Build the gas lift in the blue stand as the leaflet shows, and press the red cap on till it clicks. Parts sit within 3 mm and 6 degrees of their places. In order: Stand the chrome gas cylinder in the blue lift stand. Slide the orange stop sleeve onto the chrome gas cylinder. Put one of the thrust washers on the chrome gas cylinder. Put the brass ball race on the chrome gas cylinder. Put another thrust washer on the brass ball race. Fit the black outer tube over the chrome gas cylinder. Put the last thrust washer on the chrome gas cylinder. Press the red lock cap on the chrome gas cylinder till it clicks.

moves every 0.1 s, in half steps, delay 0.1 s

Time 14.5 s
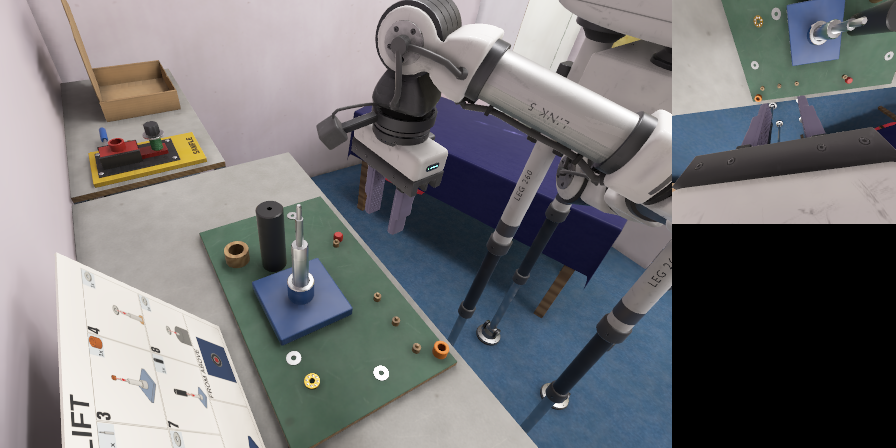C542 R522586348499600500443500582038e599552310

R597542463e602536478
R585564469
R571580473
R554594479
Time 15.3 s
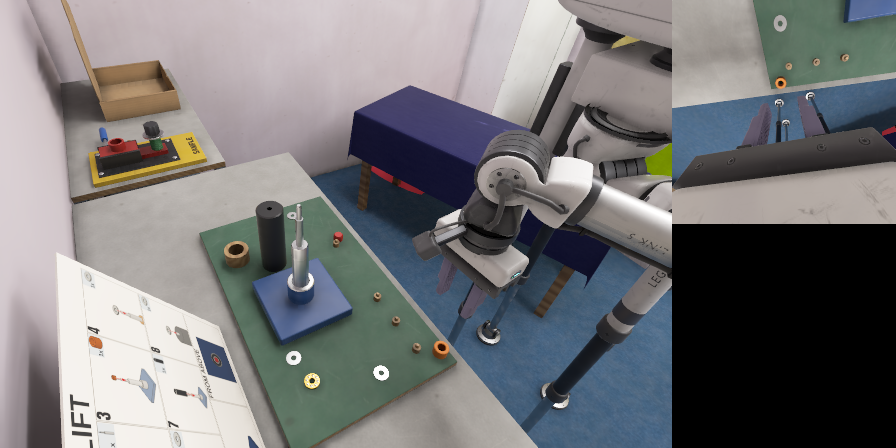C542 R549617337500600500443499582038e631572302

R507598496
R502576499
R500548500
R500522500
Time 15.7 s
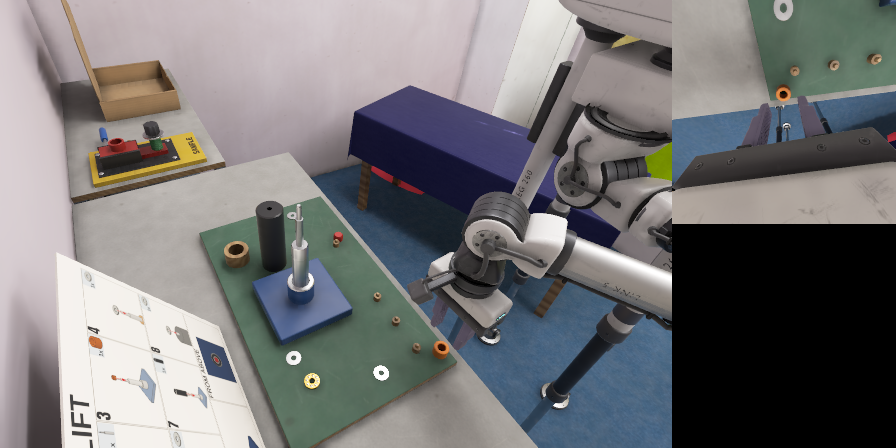C542 R551635337500600501443500582038e634581301

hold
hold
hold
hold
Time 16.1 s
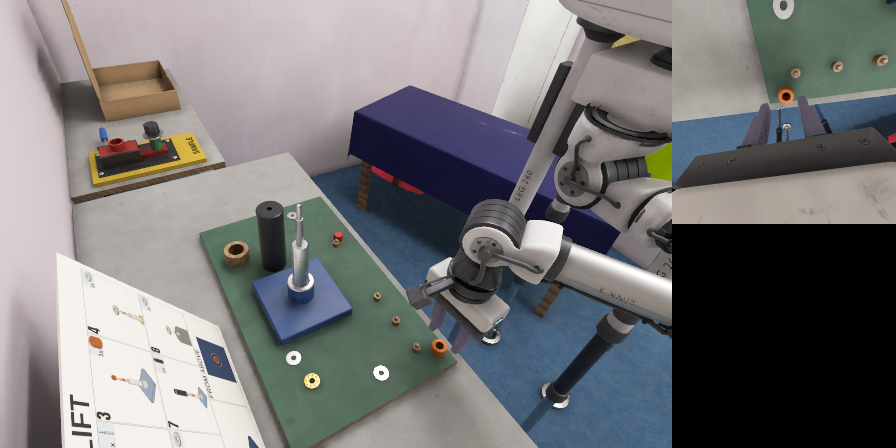C542 R551637337500600500443500582038e635583301

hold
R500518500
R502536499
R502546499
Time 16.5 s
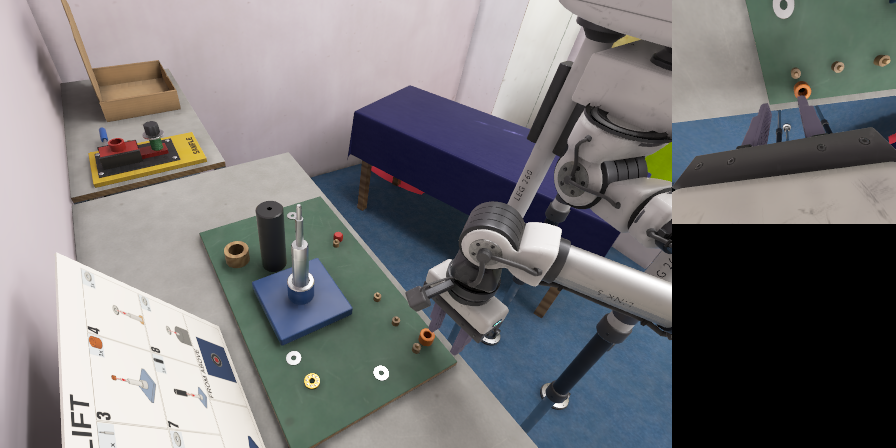C542 R551641337500600500443500582038e635584301

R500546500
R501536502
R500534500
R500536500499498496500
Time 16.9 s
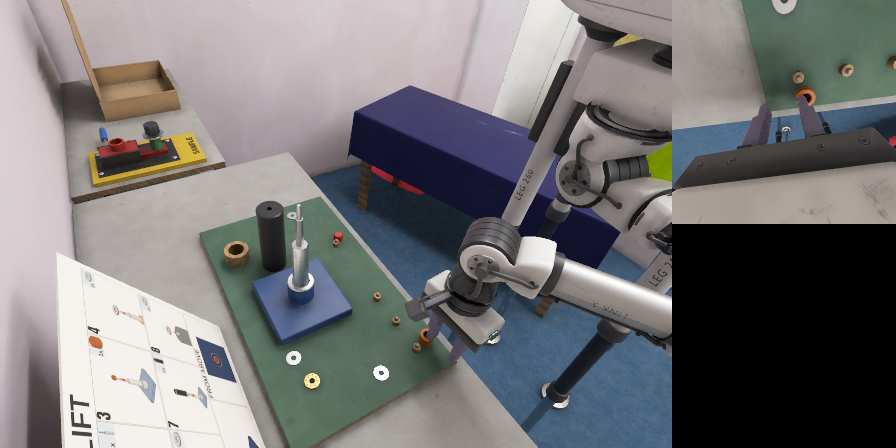C542 R551644337498600501443498582038e635587301

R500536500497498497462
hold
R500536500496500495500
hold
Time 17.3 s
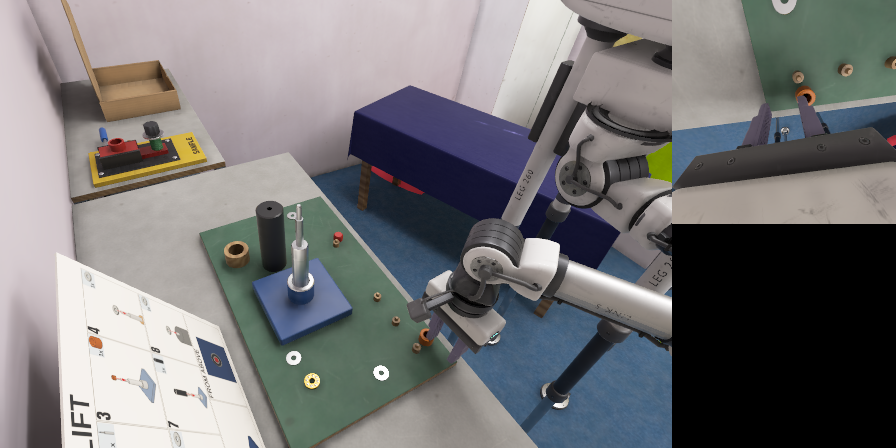C542 R551644337497600503443496582032e636588301

hold
hold
hold
hold
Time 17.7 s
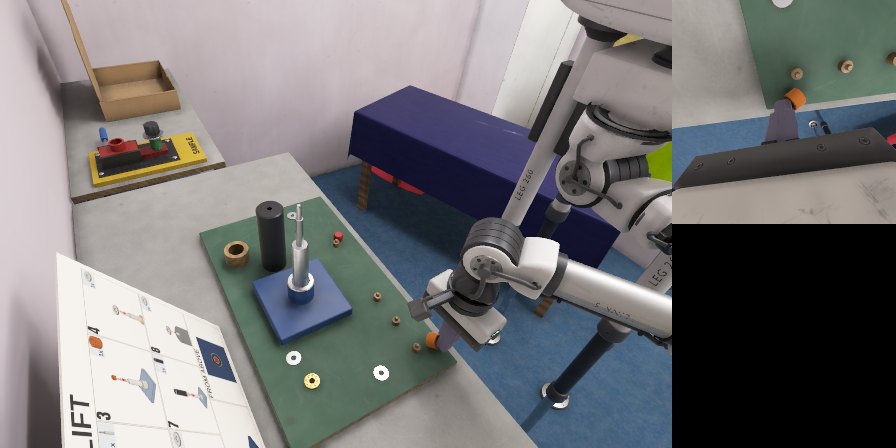C542 R552646336499600501443498582000e637588301

hold
hold
hold
hold
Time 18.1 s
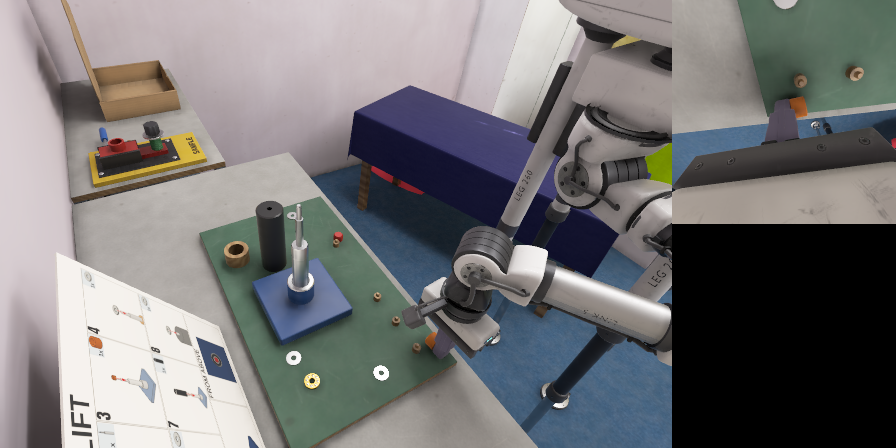C542 R551648337500600500443500582000e635588301

R499488503
R501474502500500500538
R500458500
R502452499
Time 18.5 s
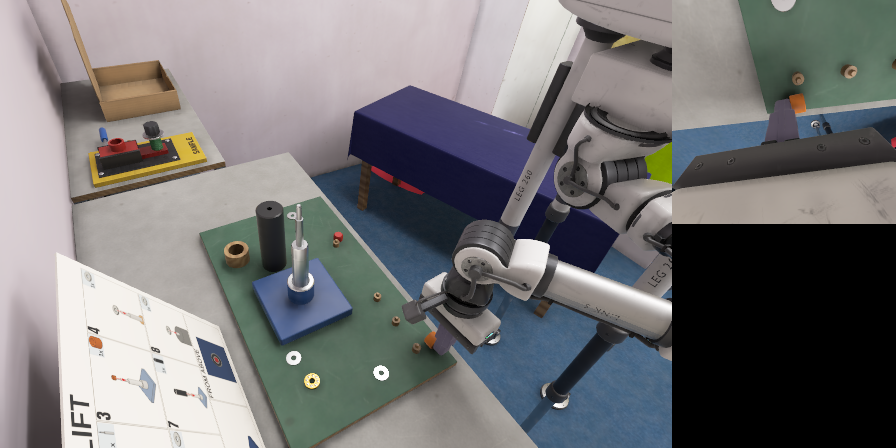C542 R551644337500600500443500582005e634585301

R500460500
R500474500
R500488500
hold
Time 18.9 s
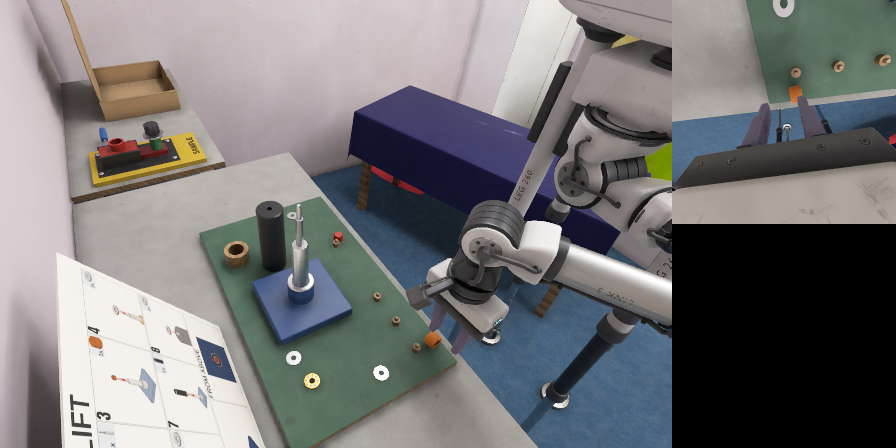C542 R551638337500600500443500582038e634582301

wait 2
R500500500
R497494503
R491482511
R487480519
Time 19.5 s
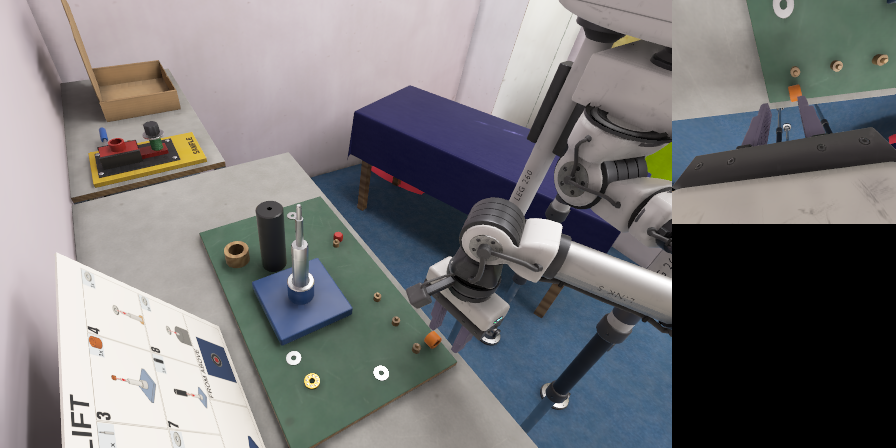C542 R551637337500600500443500582038e634582301

R485488519
R488504516
R494516508
R499518503
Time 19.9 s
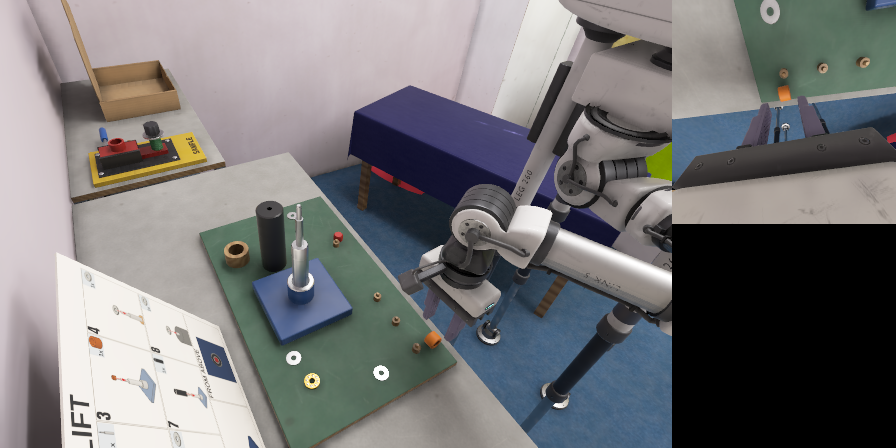C542 R548636341500600500443500582038e629580300

hold
hold
R500500500
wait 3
R500500500503492497492
R501500497508482491500
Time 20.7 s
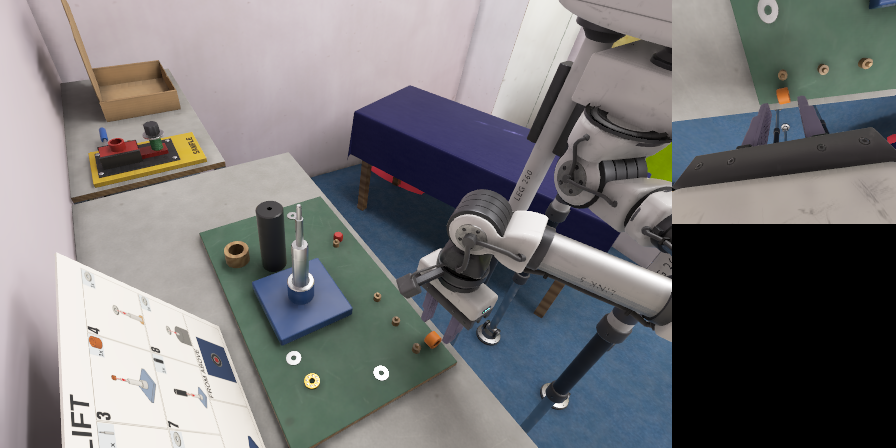C542 R548637341500600500442500582038e629581300

R501502497511474488500
R501502497513468488500
R501502497515466487500
R503500495517466486500
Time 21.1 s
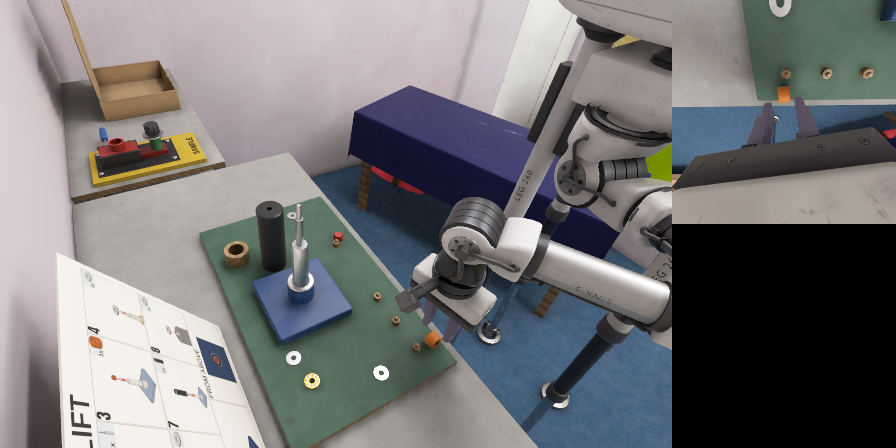C542 R549637340508599508427500569030e628582300

R503502495517466486500
R503502495517466488500
R503502497518466490500
R503502497518466492500
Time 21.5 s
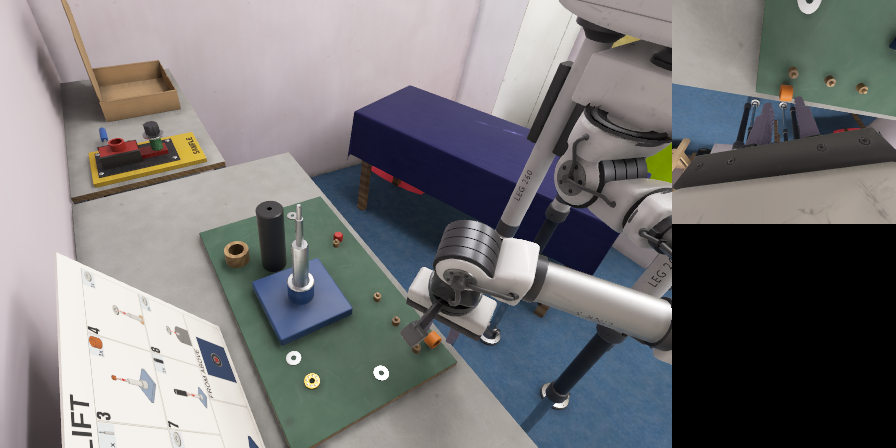C542 R549637340513597521414500552030e628583300

R501502497518466492500
R501502496520466491500
R501502497521466493500
R503504497520466496500
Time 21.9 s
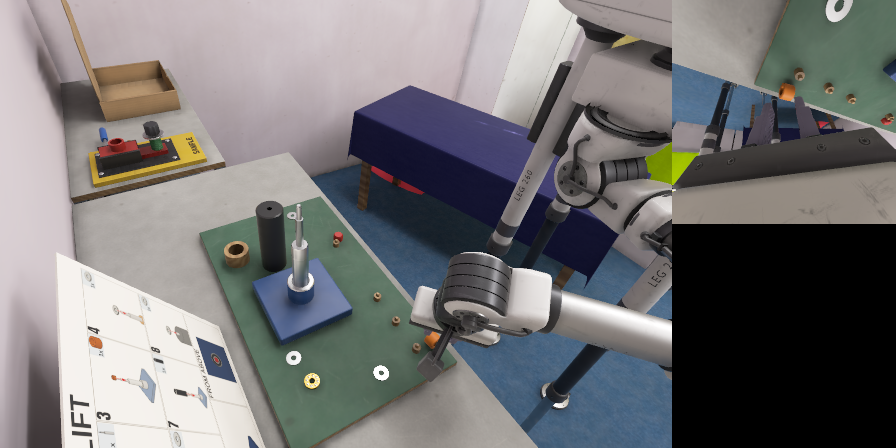C542 R549638339511591539403500526030e633588301

R503504497520466498500
R503504495521466500500
R501504496521466500500
R501504497521466500500
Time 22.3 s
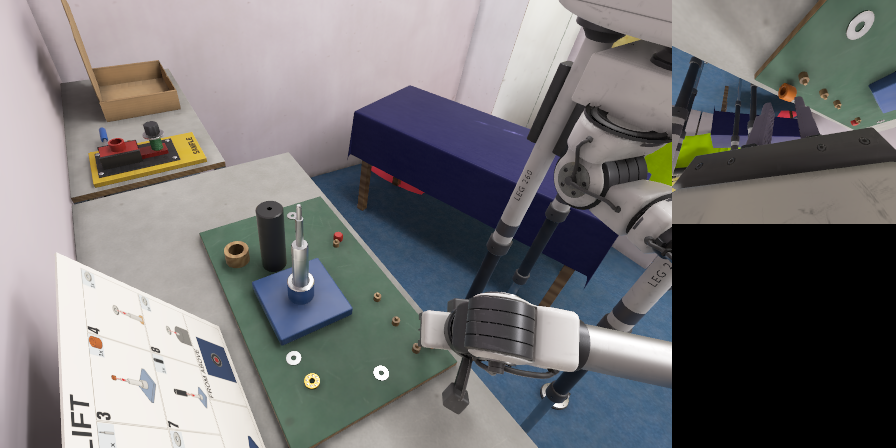C542 R550639338501585553400500502030e641594302

R503504497521466502500
R503504495520466504500
R503504497518466505500
R501506497519466507500
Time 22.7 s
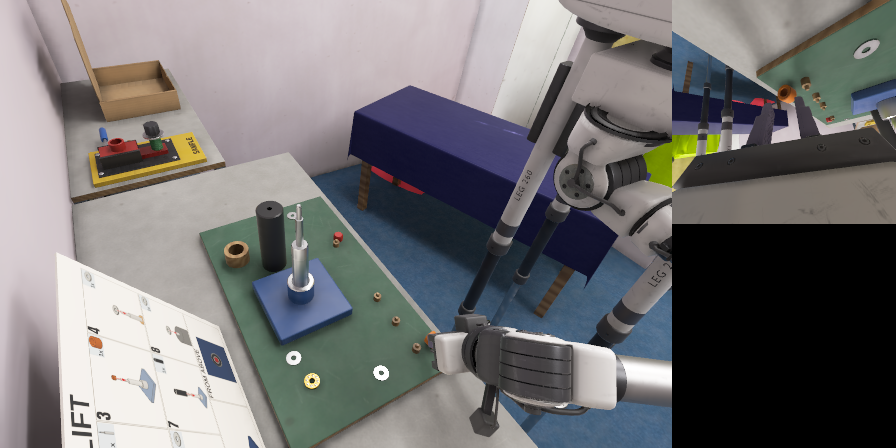C542 R550639337485576563403500477030e651601306

R501506497519466507500
R503506495519466507500
R503504497517472507500
R501504497513478506500
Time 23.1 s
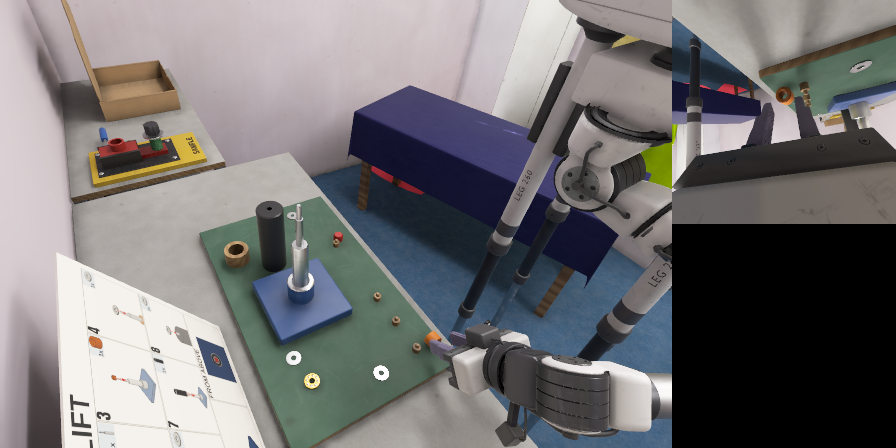C542 R551641337468567567410500457030e659607311

R500504500508486504500
R500502500503492503500
hold
R502500499
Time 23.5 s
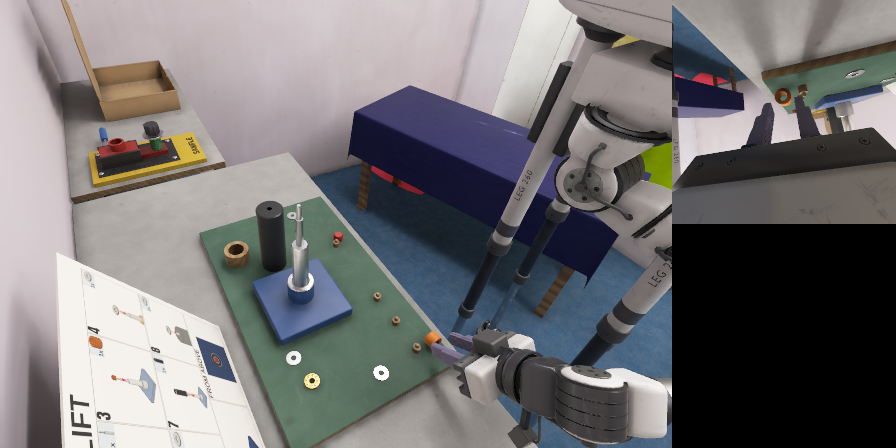C542 R551641337458562567415500447030e664611315

hold
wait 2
R494508506500502500500
R490514514500504500500
R489518518
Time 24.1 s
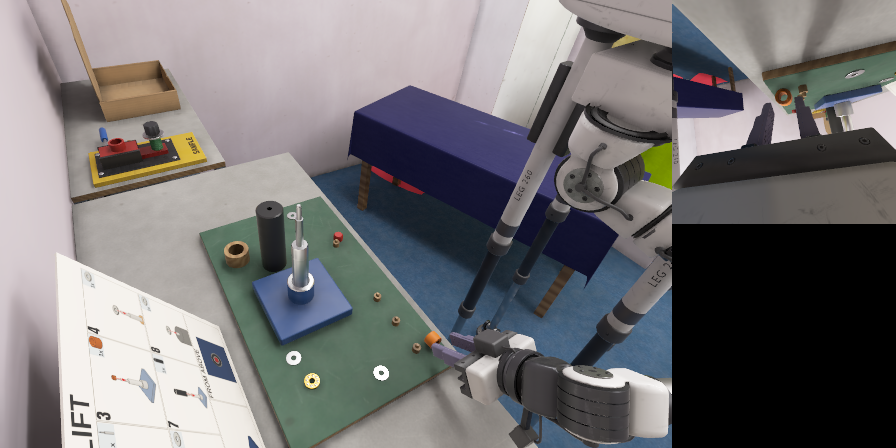C542 R550642338459562567415500447030e663612315

R491516518
R492510513
R494506508
R497504503
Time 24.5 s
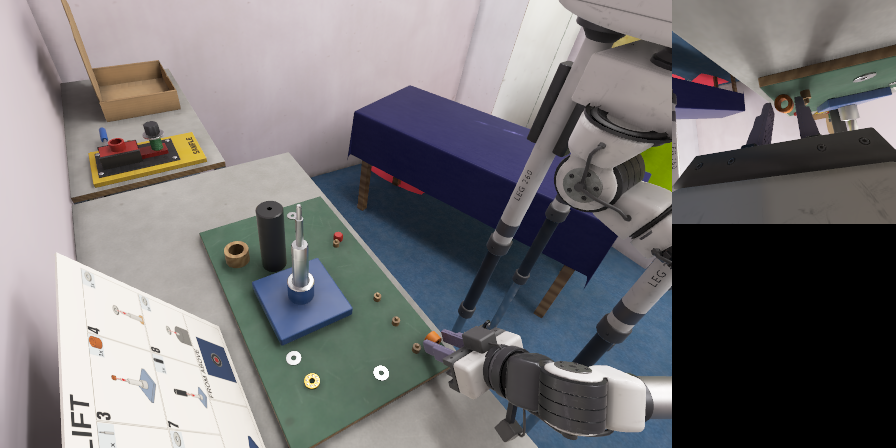C542 R548645341459562567414500448030e662613315

hold
hold
R500500500500500500470
hold
hold
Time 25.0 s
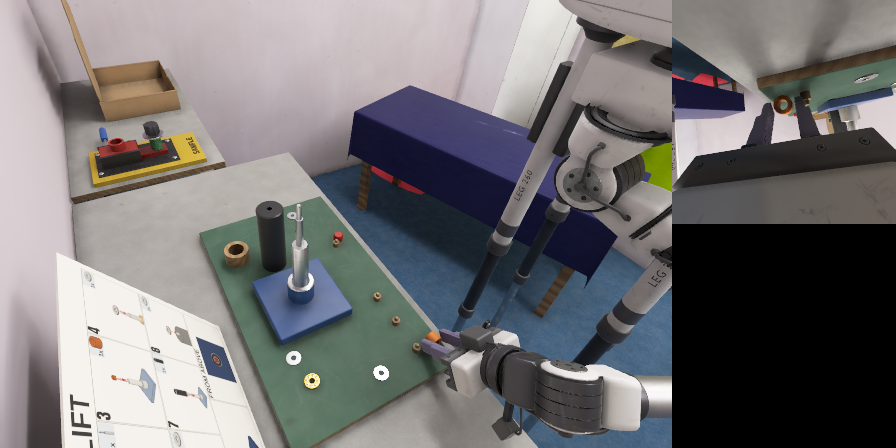C542 R548645341459562567414500448030e662613315

hold
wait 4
R501486497
R503474495
R503474495492504496500
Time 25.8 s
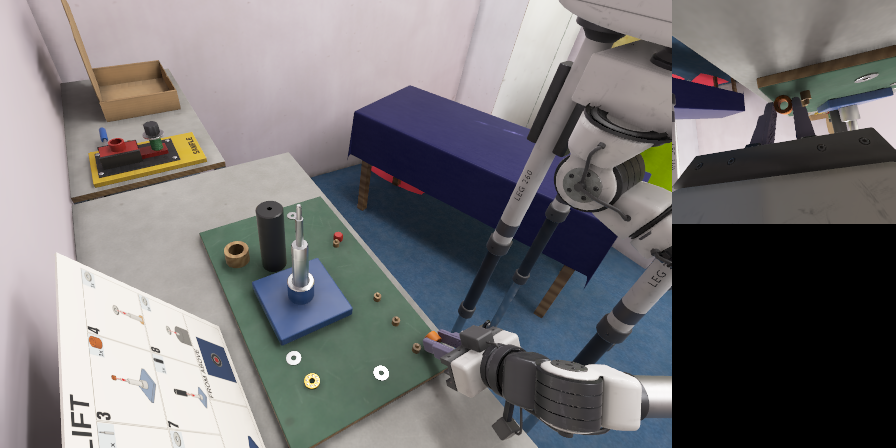C542 R548644341459562567414500448023e662612314

R502484499484510490500
R500484500477514486500
R496480501472514486500
R494482502468516485500
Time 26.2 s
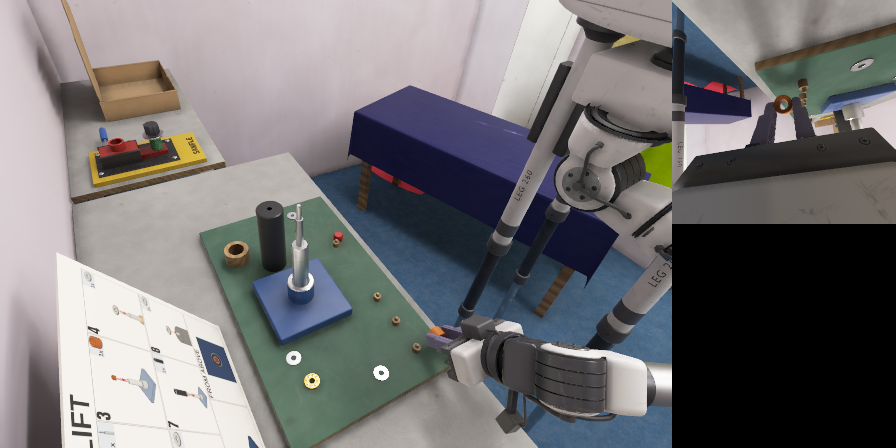C542 R549640340466570563412500453023e658605311

R490488501468516485500
R485492500466516486500
R483492499467516488500
R479496500467516488500
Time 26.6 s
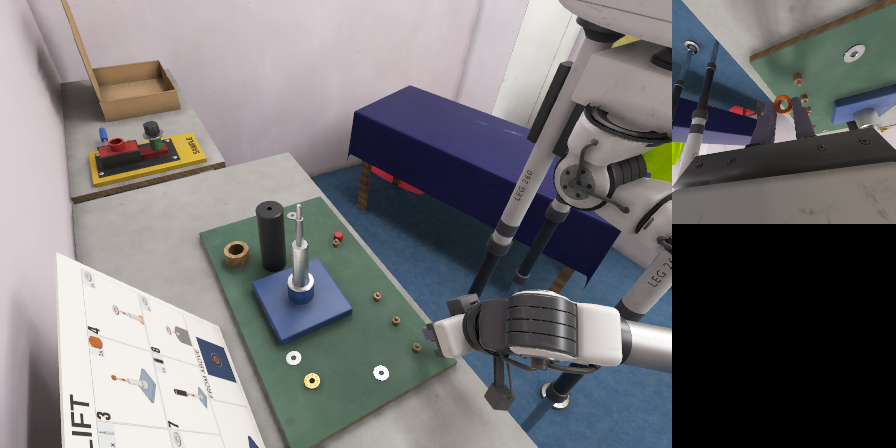C542 R547637340481586548407500464023e648590305

R475498500467516489500
R473500500465516490500
R473500500464516493500
R473502500464516493500
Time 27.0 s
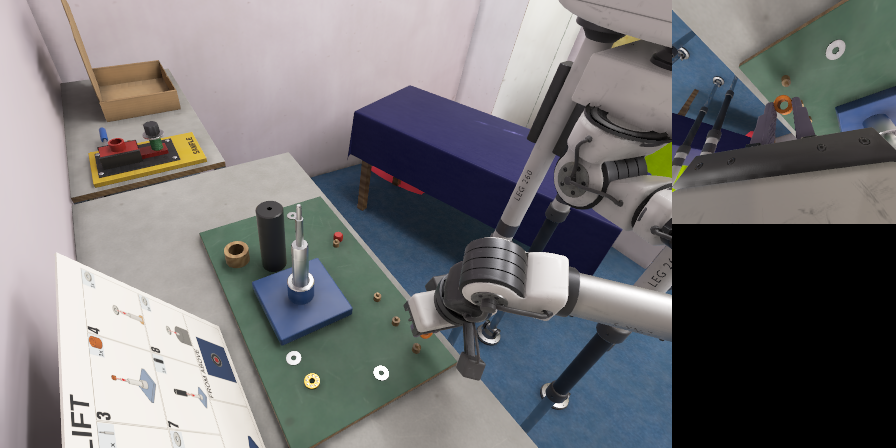C542 R541636340494597524403500476023e630574302

R473502500464516493500
R473502500465516494500
R473500500465516496500
R475500500465516496500
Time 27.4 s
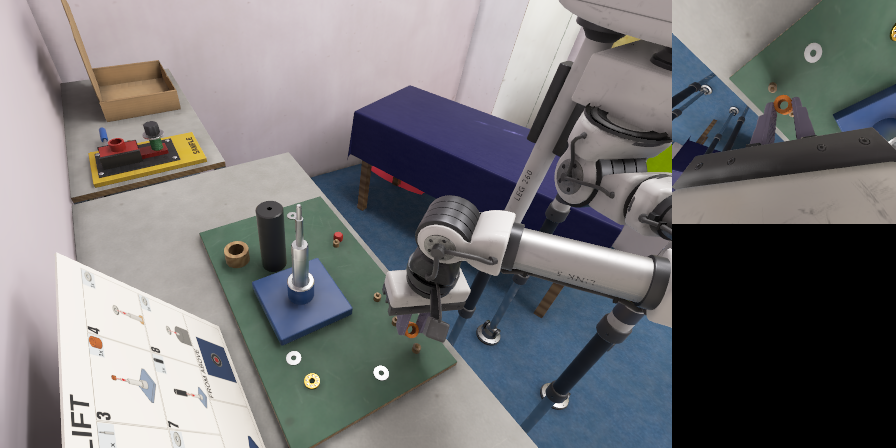C542 R536637340499600502401500487023e619566302

R477502499463516497500e435486508
R481506500464516499500e439500507
R483512499465516501500e443510506
R487514500465516501500e445512505
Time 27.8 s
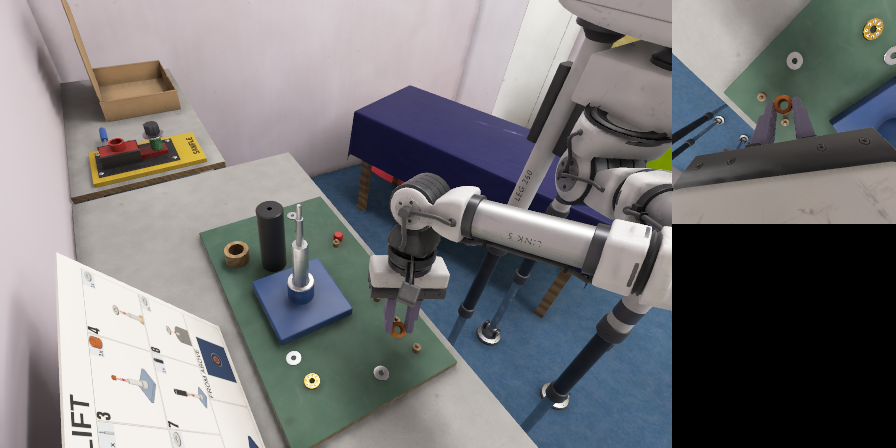C542 R532637340500597477400500498023e606562304

R492516501465516501500e448504508
R496516499463516503500e449490516
R500516500464514505500
R501514502470512503500
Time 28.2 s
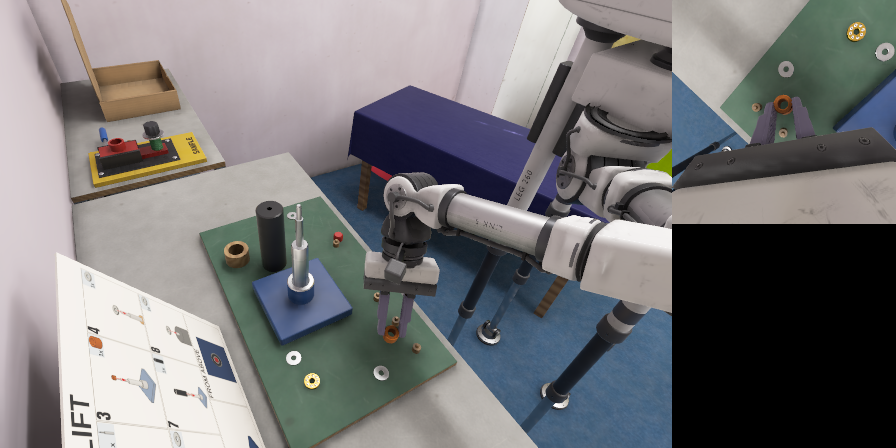C542 R530641339494587450401499512023e592561307

R500512500478510503500
R500516500488506502500
R502518499
R500518500
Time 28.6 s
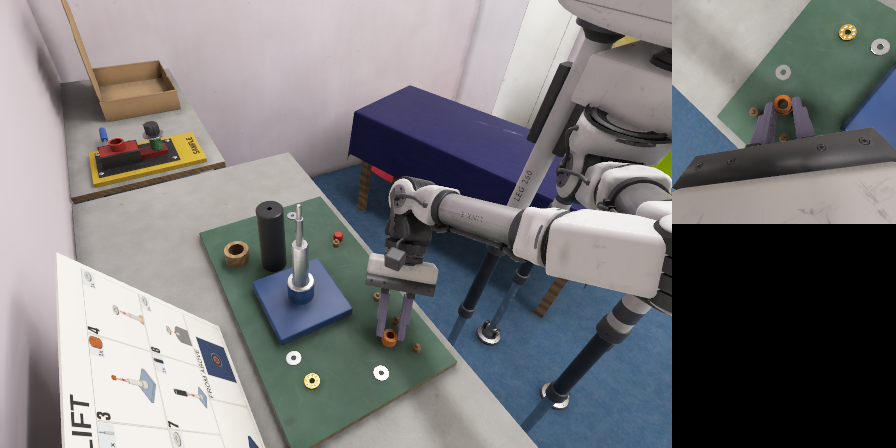C542 R530644339489579440402500518023e587561309

R500512500
R500506500
hold
R500502500
hold
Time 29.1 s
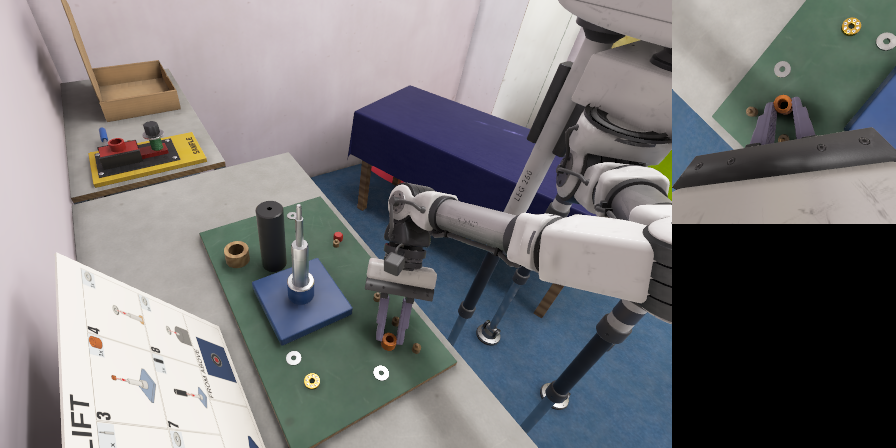C542 R530646339489579439402500518023e586562309

hold
R500502500500500500515
hold
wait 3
R500502500
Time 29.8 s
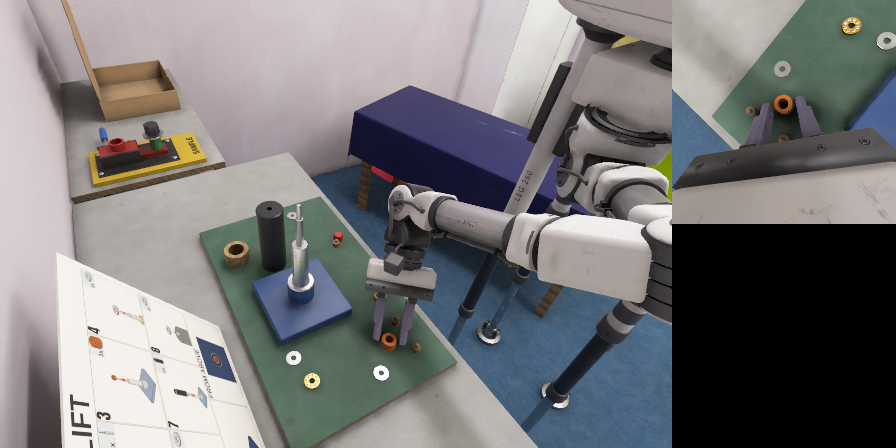C542 R530646339489579439402500518038e586562309

R500498500504500499500
R500494500512500498500
R499492498522500495500
R499492498530500495500
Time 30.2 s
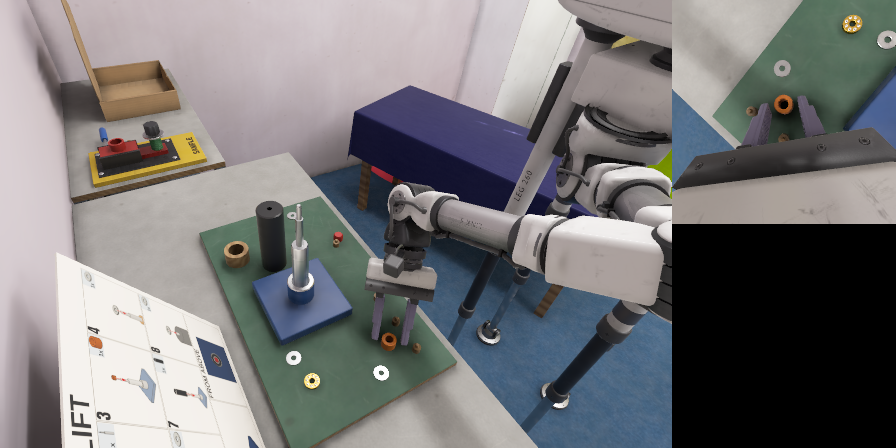C542 R530645340490582444402500518038e588562309

R500492500534500493500
R500492500534500495500
R500492500534500495500
R500492500534502495500
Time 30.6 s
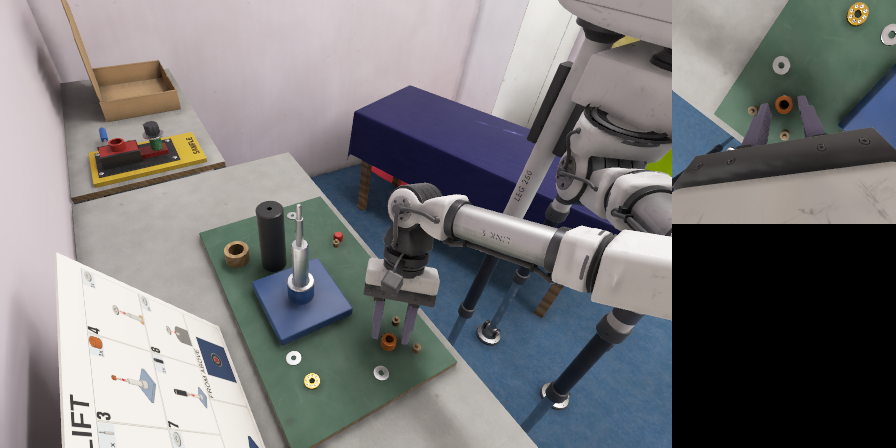C542 R530644340494594467402500517038e602565304

R500492500534502493500
R500492500534500493500
R500492500532500494500
R500494500526500496500
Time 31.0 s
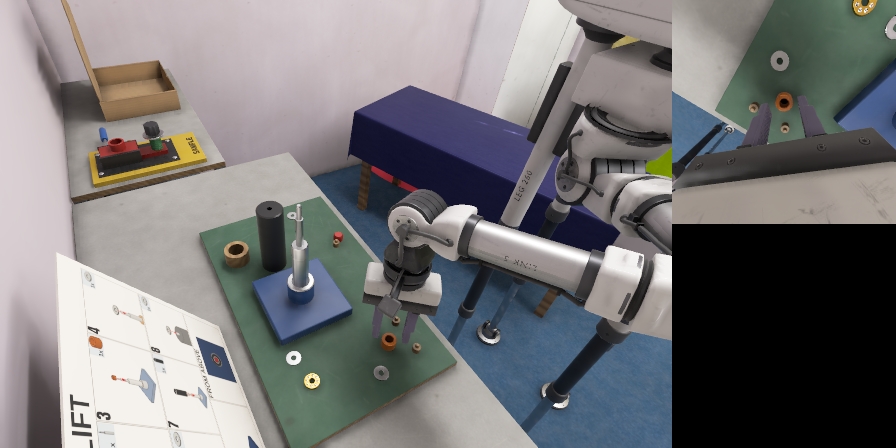C542 R530642340498600491402500518038e609571302

R500496500518500496500
R500498500510500497500
R500500500506500498500
hold
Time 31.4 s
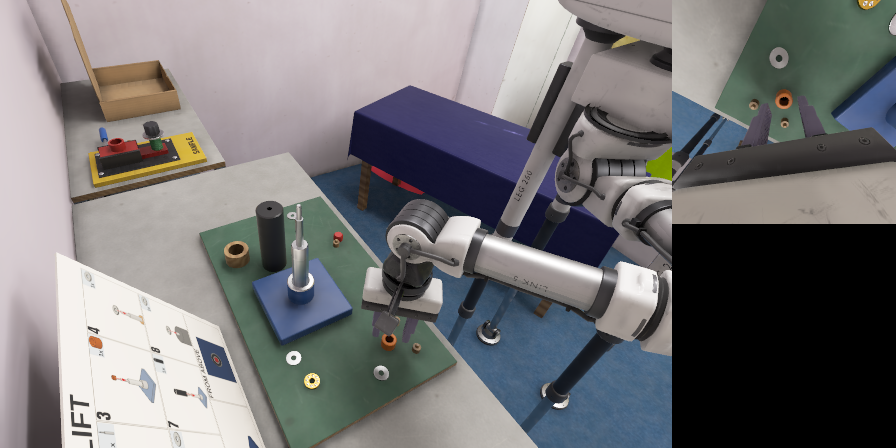C542 R530641340500600500402500518038e611574301

hold
hold
R499518498
R499536498
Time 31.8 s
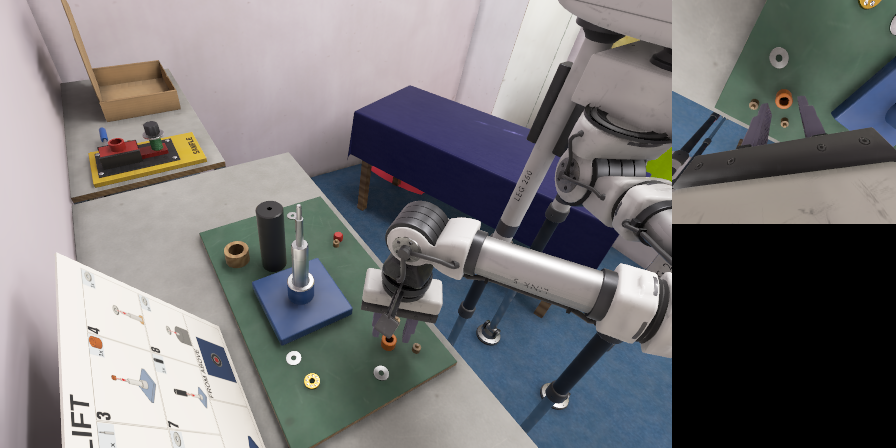C542 R530642339500600500402500518038e611575301

R500538500
R498526501
R500516500
hold
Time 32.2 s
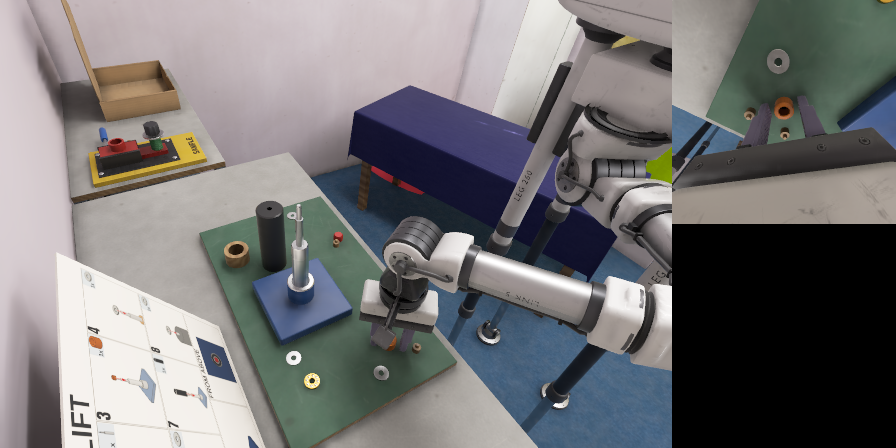C542 R530648339500600500402500518039e610578300

hold
R500504500500500500462
hold
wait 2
R498502501501500502500
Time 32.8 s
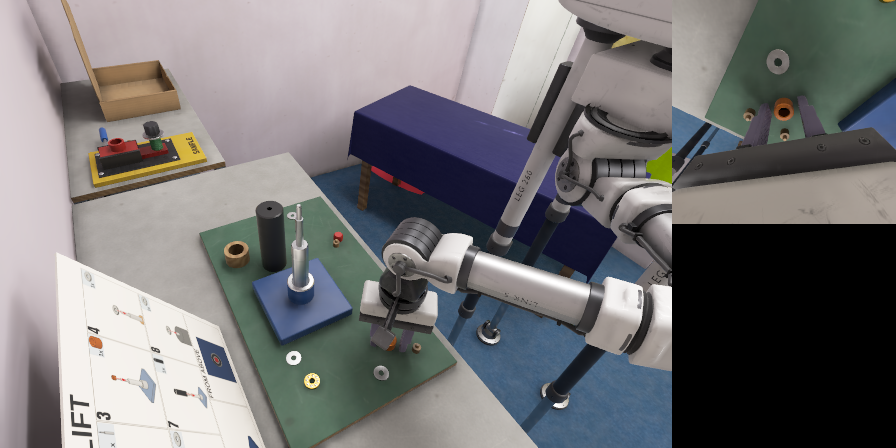C542 R530648339501600500402501518033e610577300

hold
hold
hold
R498482501
R498458501501498502500
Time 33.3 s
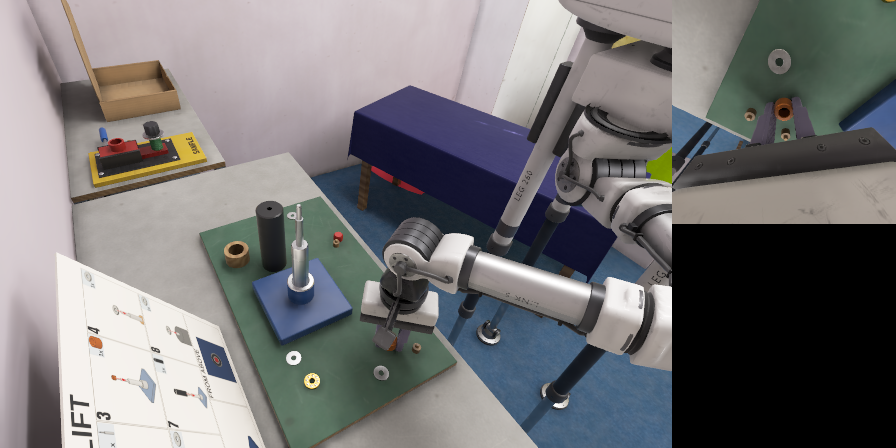C542 R530648339501600500402501518023e611577300

R498428501500494500500
R499406503500492500500
R495392504500490500500
R493388504500488500500
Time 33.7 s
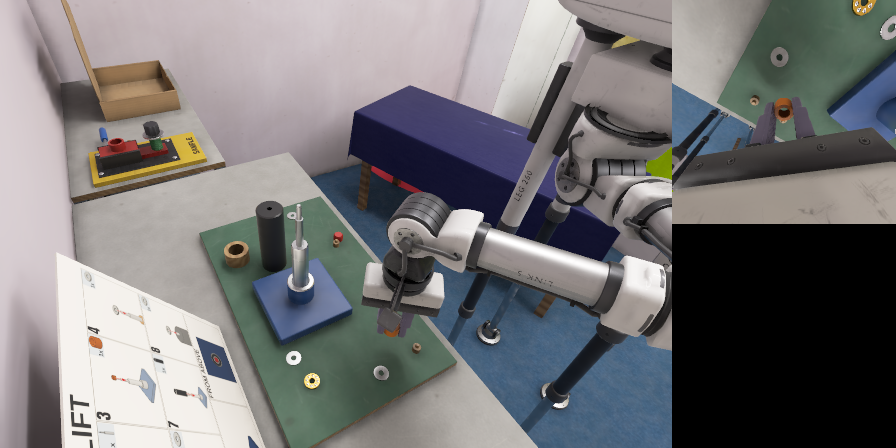C542 R529632340500600500401500513023e612568302

R488388508500488500500
R481390512500488500500
R473394515501486497500
R464398520501484497500
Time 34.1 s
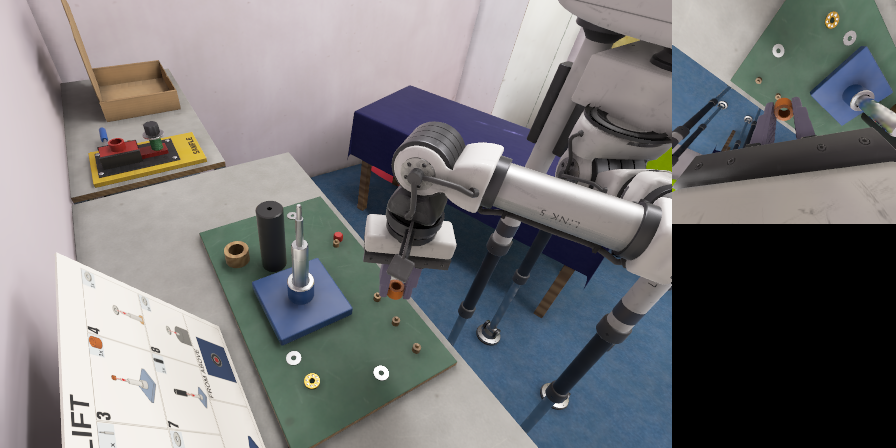C542 R526609342499600500400499504023e608557306

R452404526500480500500
R439414532500480500500e424478524
R423434541500482500500e406492528
R411458545500484500500
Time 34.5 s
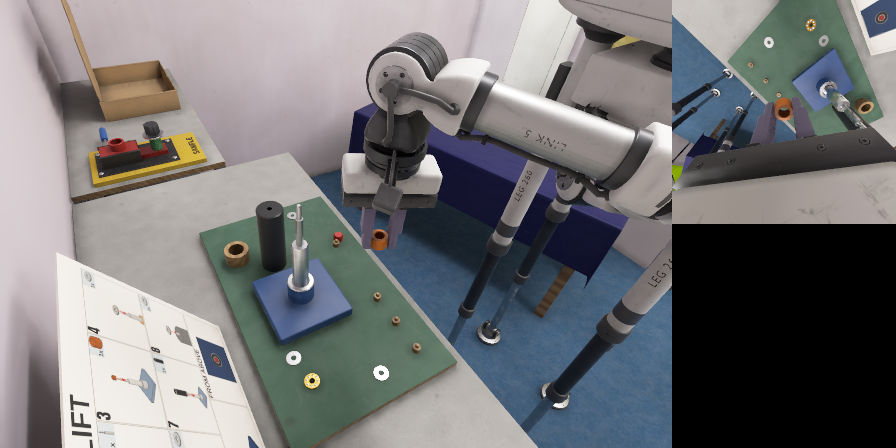C542 R515590347500600500400500491023e593551312

R404472549500484500500
R406480549501486502500
R421496542501486502500
R442512529500486500500
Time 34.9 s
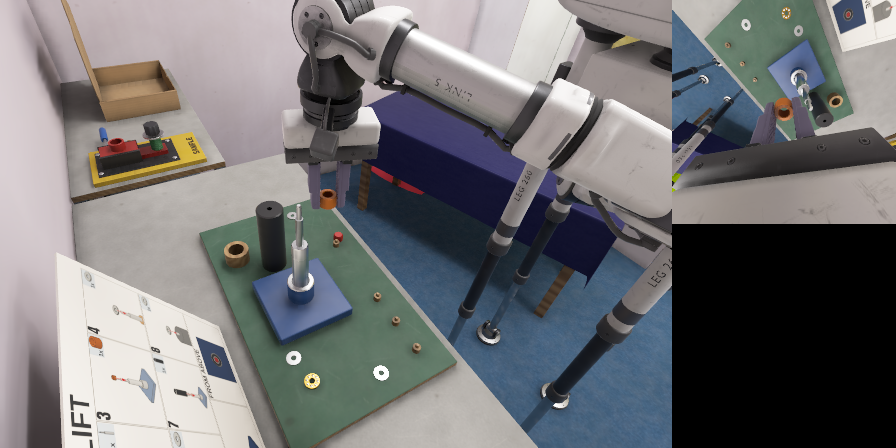C542 R498584356500600500402501481023e578548320

R467526515
R487532506501496502500
R498536501
R501532497
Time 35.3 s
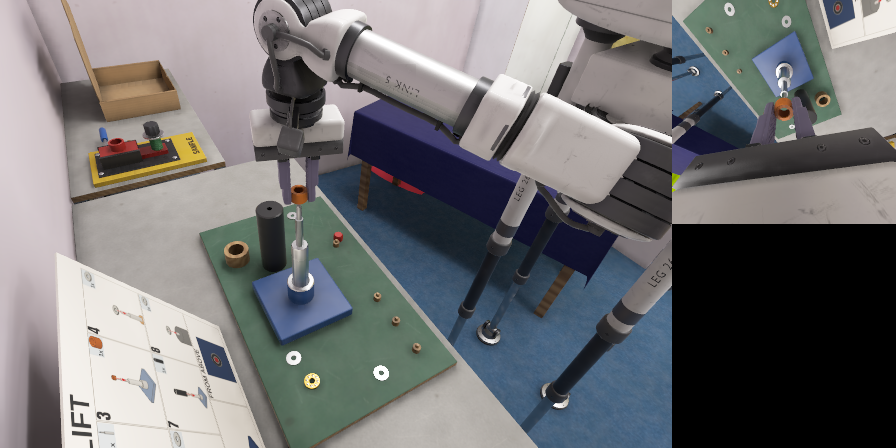C542 R490589360500600500403500474023e571550323

R500526500
R500518500
R500510500
hold
